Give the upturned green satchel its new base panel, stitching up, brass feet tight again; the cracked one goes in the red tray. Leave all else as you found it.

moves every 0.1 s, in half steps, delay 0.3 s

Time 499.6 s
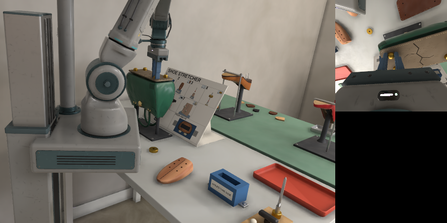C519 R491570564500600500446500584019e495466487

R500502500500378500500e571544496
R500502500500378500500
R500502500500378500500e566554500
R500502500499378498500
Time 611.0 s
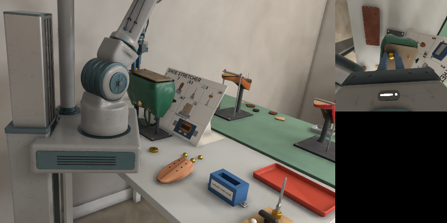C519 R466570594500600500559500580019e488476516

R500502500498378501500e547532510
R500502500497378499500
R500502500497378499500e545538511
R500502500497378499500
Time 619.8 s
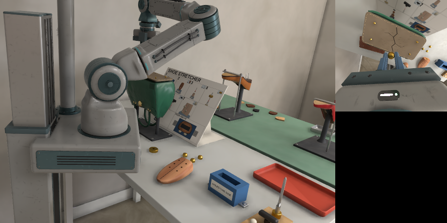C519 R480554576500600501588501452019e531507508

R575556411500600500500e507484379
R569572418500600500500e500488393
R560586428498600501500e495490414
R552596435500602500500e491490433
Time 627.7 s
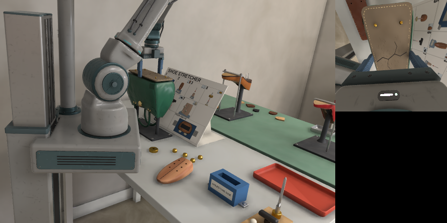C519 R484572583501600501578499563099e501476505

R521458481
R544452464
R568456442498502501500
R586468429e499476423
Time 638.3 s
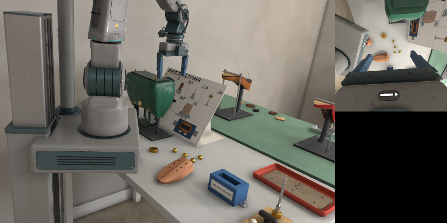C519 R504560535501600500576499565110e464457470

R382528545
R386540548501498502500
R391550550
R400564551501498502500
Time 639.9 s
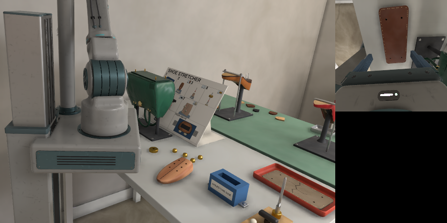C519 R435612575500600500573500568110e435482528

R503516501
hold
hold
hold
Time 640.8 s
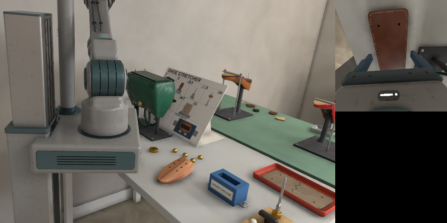C519 R435629581500600500573500569110e435493539

R502518499
R502506499
hold
R499500498500500500460
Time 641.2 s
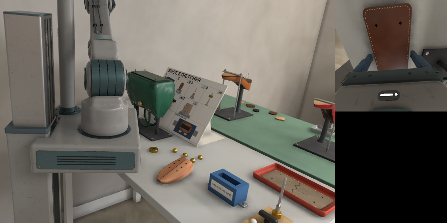C519 R435636581500600500573500568110e435497542

R500500500500500500460
R500500500500500500460
R500500500500500500490
R500500500500500500490
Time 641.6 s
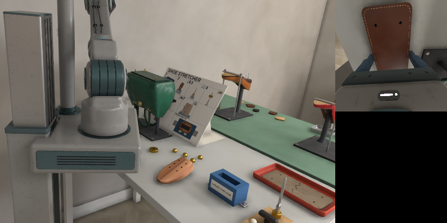C519 R435636581500600500573500568099e435498543

R500500500500500500490
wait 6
R501500497
hold
hold
R500502500
hold
R500498500
R500484500
R499464496
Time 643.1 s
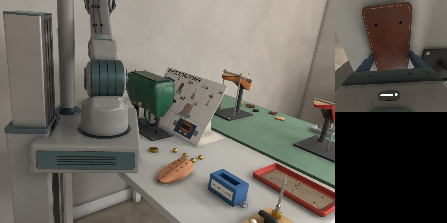C519 R436636580500600500573500568099e435498543

R496442489
R494424479500502500500
R495404470
R500388466
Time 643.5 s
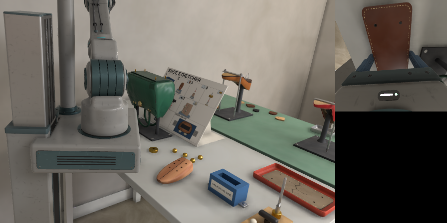C519 R435631580500600500573500568099e435495541

R506382466500502500500
R514380469
R524382474499502498500
R535382478499504498500
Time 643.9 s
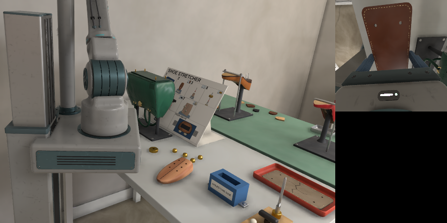C519 R435610574499600500574500567099e435481526

R547386484
R558390490498502501500
R573398500
R584408506499502498500
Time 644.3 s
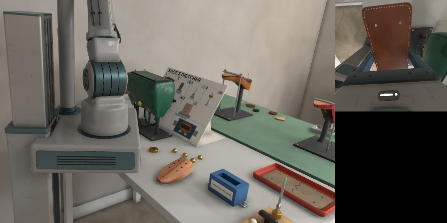C519 R440585569500600501575499566099e441467507

R597422512499504498500
R605438518
R614462523500502500500
R616484524500502500500
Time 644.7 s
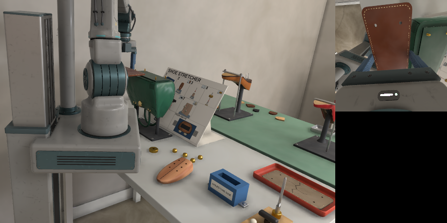C519 R456565569500600500576500565099e450461494

R608512519
R590534513499502498500
R558542506
R527538503
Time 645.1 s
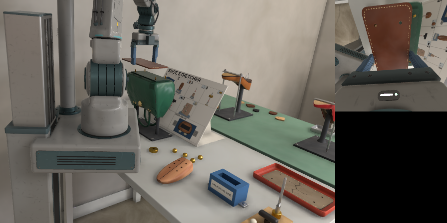C519 R480558574499600500577500563099e455461496

R506524500
hold
hold
hold
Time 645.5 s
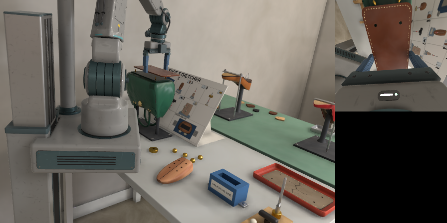C519 R491566575500600500578500563099e458464505

R486500518
R472500539e483512524
R465506543e482514531
R470510535e486512525
R486508518503500501500e493508515
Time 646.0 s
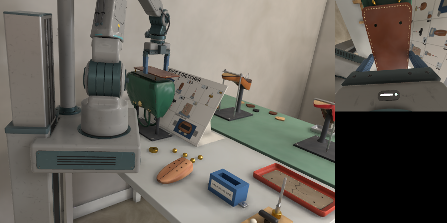C519 R490567576500600500578500563099e457465506

hold
hold
R499498498
hold
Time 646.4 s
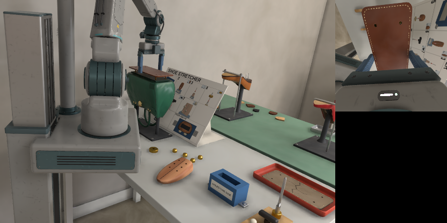C519 R484568583500600500578500563099e454468512

R500502500
R500508500
R500510500
R500508500
R500508500
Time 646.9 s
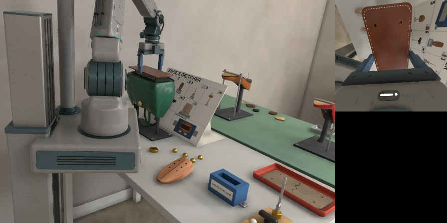C519 R484568583500600501578500563099e454468511

R500510500
R500510500
R502508499
hold
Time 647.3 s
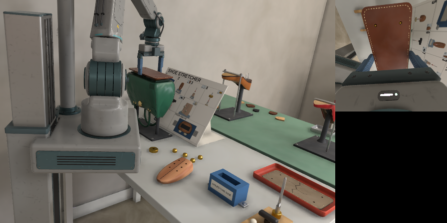C519 R484571584500600501578500563099e454468513

R499500498
hold
hold
R500500500500500500514
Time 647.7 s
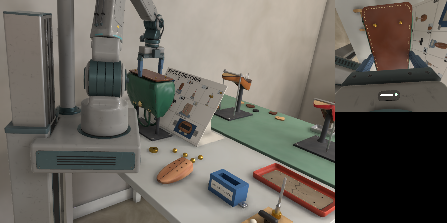C519 R484573584500600501578500563099e454469513

hold
hold
hold
R500496500
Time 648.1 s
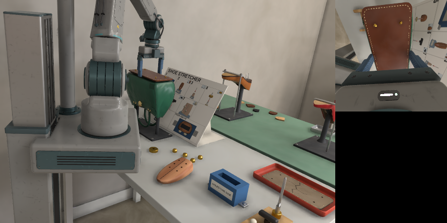C519 R484573583500600501578500563107e454469513

R500482500
R503466497500496500460
R512452480500482500460
R524446463500468500460
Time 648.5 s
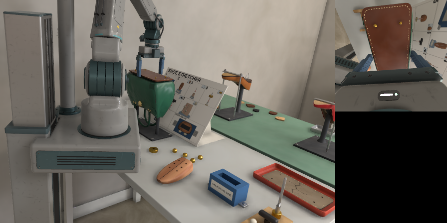C519 R484572584500600501578500563110e454469513

R542452437500454500466
R560464415499442498500
R570482403497434499500
R574498401497428499500
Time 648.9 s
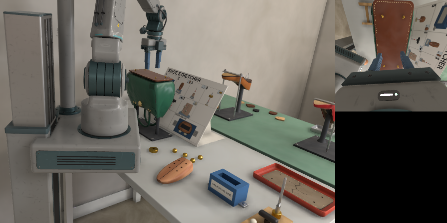C519 R487562578500600501566499575038e456465506

R575516405497424499500
R572532408498422501500
R567550412498418501500
R559568420499416498500
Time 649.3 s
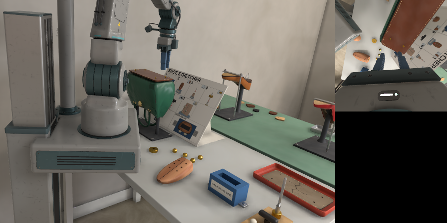C519 R500559561500600501530499596036e462460492

R546586431499416498500
R534598442499418498500
R521608455499418498500
R511614466499420498500e548530565
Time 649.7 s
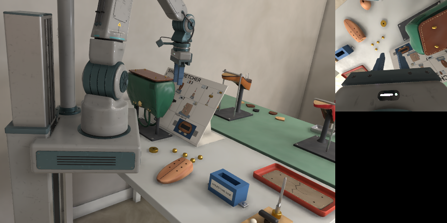C519 R515569542500600501471499596036e467460488

R501620476499422498500
R495620482499424498500
R495620487500430500500
R495618491500436500500
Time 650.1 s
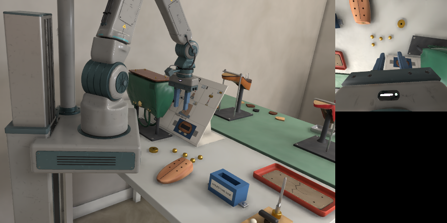C519 R520595532500600500418500558036e476464499

R494608496500448500500
R495590498502460499500
R497566499502478499500
R500544500
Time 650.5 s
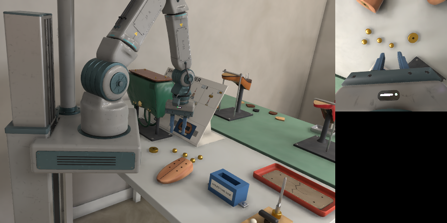C519 R518620529500600500401500512036e494476511

R501522502
hold
hold
hold
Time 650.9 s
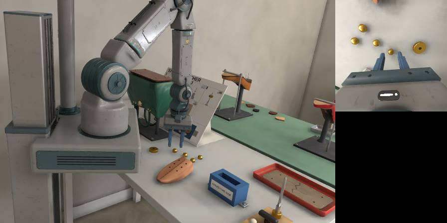C519 R518633529500600500400500498036e506487517

R500510496
R500518494
R500522496
R500518500
R500512500
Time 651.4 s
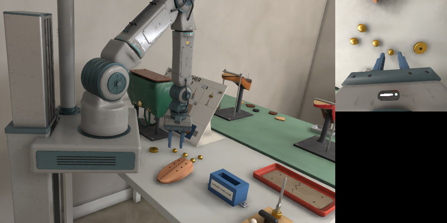C519 R518634529500600501400500498036e507488518

hold
hold
R500498500500500500464
hold
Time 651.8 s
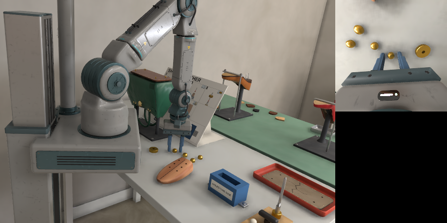C519 R518638528500600500400500498036e510492519

hold
R499500498
hold
hold
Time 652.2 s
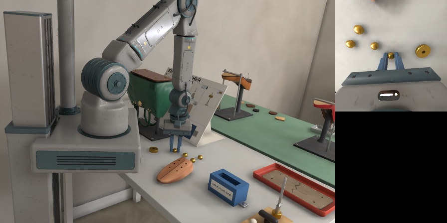C519 R518638528500600500400500498018e510492519

R500500500
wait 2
R500478500499492498500
R500454500499484498500
R496424501500464500500
R496402506498440501500
R494384511498420501500
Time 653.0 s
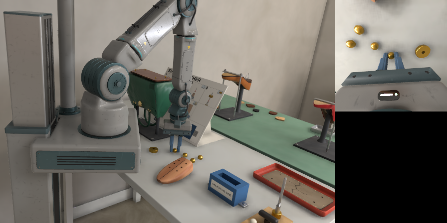C519 R518637528500600500400500496018e509490519

R487376518500406500500
R486376520500400500500e433432410
R483380524498398501500
R477384530498396501500
